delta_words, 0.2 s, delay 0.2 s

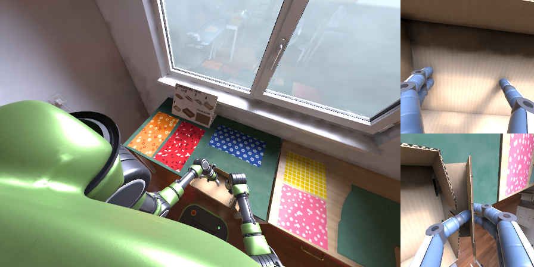R 255 937 163, 51 82 -26, 73 -57 -37, 0, tips 0 0 143, 12 14 146, -12 14 145. L 68 992 266, 1 100 0, 88 -1 -47, 120, tips 0 68 145, 12 -69 146, -12 -69 146. Base. Camera 1010, 0 82 57, 100 0 0

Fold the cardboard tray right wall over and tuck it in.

R left 2 up 3 away 3 tipaway 0t500519487i500485494m500485494 L left 1 down 8 tipaway 0 close 15t500499501i500507502m500506501 B500500500
